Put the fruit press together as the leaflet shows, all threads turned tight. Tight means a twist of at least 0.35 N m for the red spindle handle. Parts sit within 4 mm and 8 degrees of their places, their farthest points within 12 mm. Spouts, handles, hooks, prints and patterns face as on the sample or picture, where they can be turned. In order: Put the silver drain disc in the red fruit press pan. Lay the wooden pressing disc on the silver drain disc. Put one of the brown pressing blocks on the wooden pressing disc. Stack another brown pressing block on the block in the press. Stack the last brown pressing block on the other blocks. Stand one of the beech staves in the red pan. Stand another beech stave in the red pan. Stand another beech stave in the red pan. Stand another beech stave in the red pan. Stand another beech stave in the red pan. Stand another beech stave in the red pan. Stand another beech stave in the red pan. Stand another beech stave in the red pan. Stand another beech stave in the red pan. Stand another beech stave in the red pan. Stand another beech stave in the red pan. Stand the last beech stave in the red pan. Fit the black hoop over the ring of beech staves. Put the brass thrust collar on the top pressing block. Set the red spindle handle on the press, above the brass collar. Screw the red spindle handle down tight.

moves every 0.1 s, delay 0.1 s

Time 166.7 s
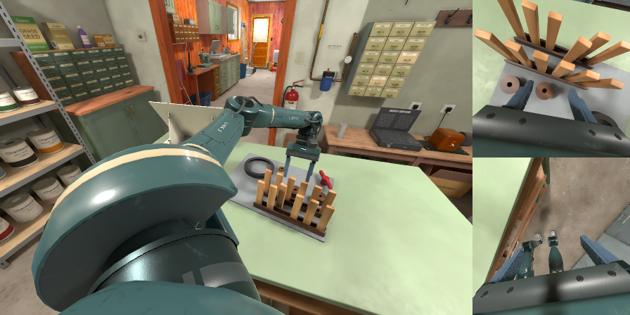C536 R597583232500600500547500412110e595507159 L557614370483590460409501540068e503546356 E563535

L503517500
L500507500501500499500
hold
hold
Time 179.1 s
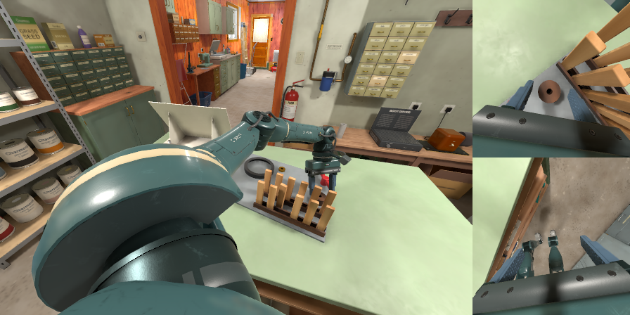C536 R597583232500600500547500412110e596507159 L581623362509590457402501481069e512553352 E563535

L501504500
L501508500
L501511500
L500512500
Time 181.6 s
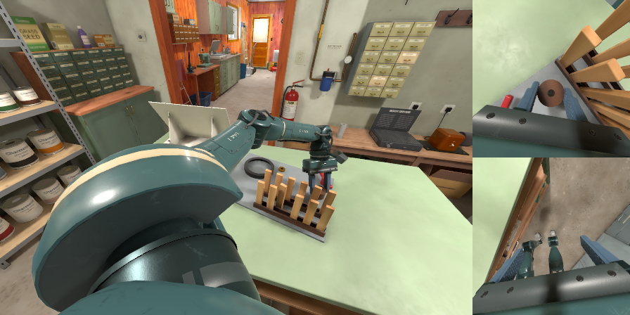C536 R597583232500600500547500412110e596507159 L577621364510590458402501478047e507551354 E563535

L452482527499484500500e444487514
L450483529500483500500
L449484529500482500500
L449484529500483500500
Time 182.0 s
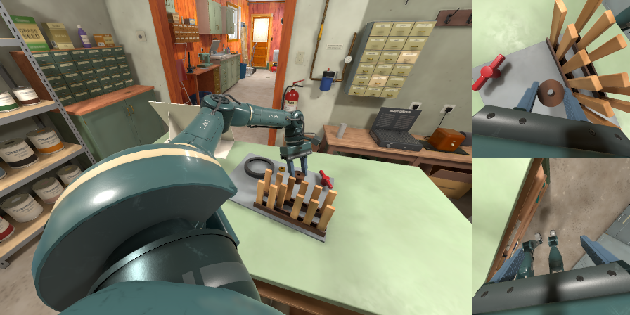C536 R597582232500600500547500412110e596507159 L557612375520590461411501455047e483544360 E563535

L449484529499483500500
L449484529499483500500
L450484529500483501500
L449484529500483501500
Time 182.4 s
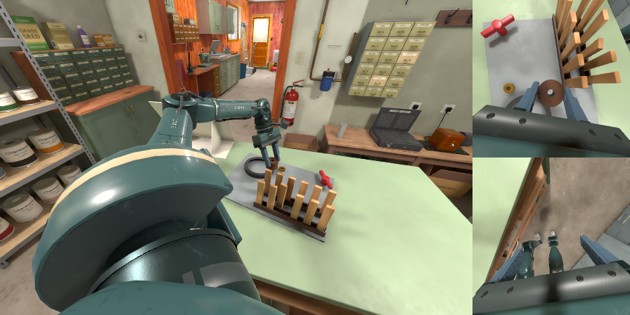C536 R597582232500600500547500412110e596507159 L534605389531590468426501433047e461544358 E563535

L449484525500483500500
L447484519500483500500
L444484511500483500500
L443484505500483500500
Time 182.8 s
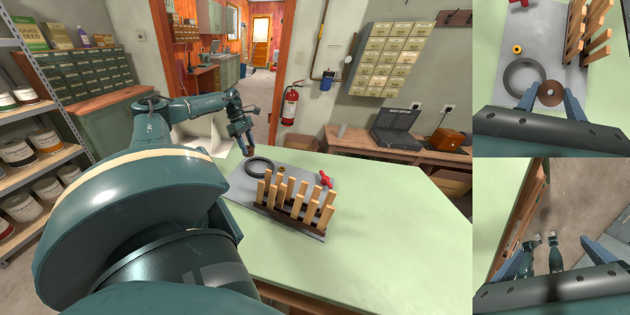C536 R597582232500600500547500412110e596507159 L511597400538590477447501415047e444545352 E563535

L443484502500483501500e463512474
L442484501500483501500e468513475
L442484501500483500500e472512475
L441484501499483500500
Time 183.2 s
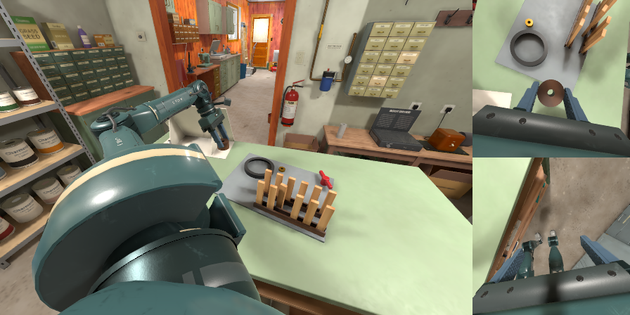C536 R597583232500600500547500412110e596507159 L485590401542590488471501404047e428551341 E563535

L441484501500483500500
L442484501500483500500
L441484501500483501500e486501483
L444485501500484501500
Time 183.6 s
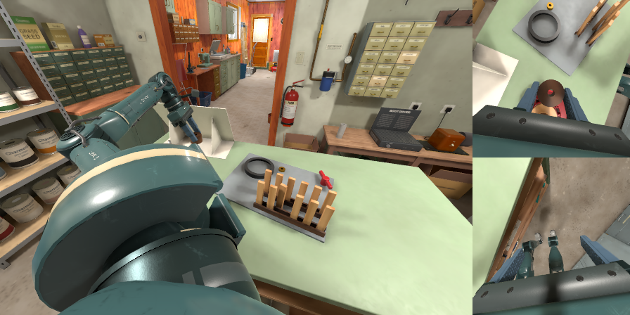C536 R597583232500600500547500412110e596507159 L458583402545589500498501400047e418553331 E563535

L453490501500486500500
L464495500500490500500
L480500500500494500500
L493503501
